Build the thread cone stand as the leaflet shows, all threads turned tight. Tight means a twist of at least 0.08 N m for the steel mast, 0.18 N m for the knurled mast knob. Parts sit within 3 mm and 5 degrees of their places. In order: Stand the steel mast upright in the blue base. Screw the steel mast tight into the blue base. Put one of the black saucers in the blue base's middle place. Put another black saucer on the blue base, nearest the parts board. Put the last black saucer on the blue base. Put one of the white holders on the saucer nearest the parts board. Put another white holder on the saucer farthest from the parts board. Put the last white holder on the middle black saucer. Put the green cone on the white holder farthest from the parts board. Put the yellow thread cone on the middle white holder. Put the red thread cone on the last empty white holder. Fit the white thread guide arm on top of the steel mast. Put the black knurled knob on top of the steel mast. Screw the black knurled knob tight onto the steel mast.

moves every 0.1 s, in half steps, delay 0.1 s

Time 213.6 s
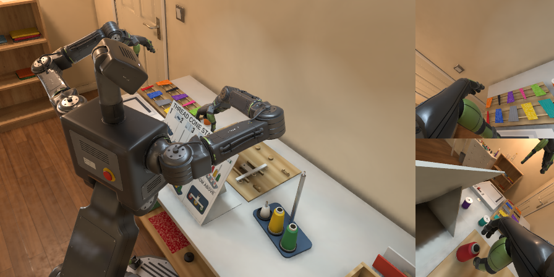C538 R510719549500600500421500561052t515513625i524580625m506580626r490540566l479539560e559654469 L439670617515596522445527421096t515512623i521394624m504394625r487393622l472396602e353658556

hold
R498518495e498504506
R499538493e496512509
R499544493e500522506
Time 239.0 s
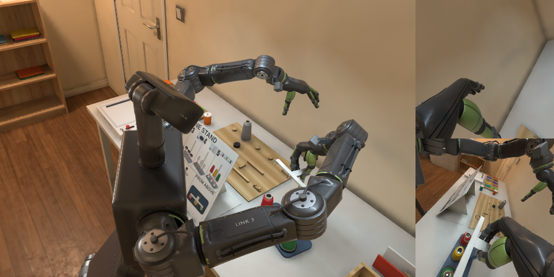C538 R583685447483598485460507592019t515529624i524562625m506563625r490543556l478542550e562645371 L596670516527596502404527491096t515512623i521394624m504394625r487393622l472396602e494658543

R497512497
R497508497
hold
R495500496
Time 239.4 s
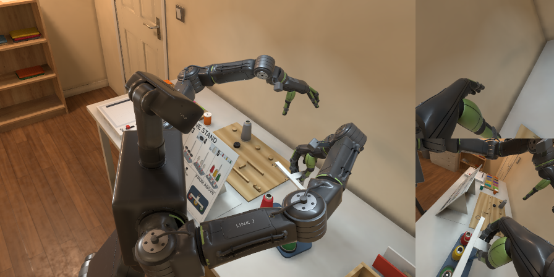C538 R583688447483598485460507591019t515529624i523562625m506563624r490543556l478542550e562647371 L596670516527596502404527491096t515512623i521394624m504394625r487393622l472396602e494658543

hold
Rt502513497i499492498m500496499
Rt501505499i500497499m500498500
Rt500499500i500501500m500501500
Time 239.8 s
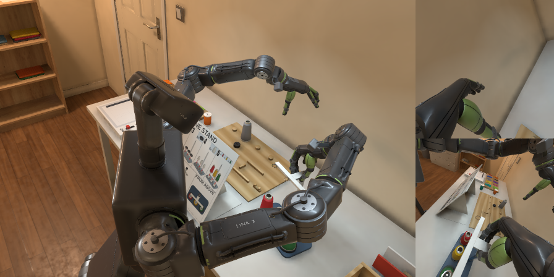C538 R583688447483598485460507591019t515528624i523563626m506563625r490543556l478542550e562647371 L596670516526596502404527491096t515512623i521394624m504394625r487393622l472396602e494658543

Rt500497500i500503500m500503500
Rt500496500i500505500m500505500
Rt500493500i500509500m500508500r500498504l500498504
Rt500496500i500507500m500506500l500499503
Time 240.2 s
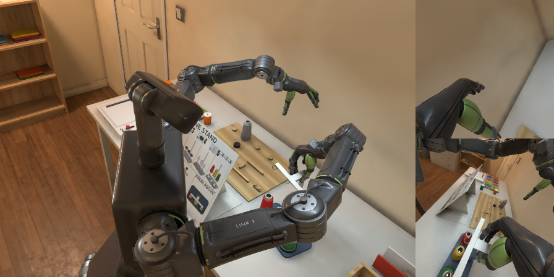C538 R583688447483597485460507591028t515524625i523567626m506567625r490543556l478542551e562647371 L596670516527596502404527491096t515512623i521394624m504394625r487393622l472396602e494658543

Rr500498507l501498505
Rr500500504l501499503
Rr500500504
Rl500500502
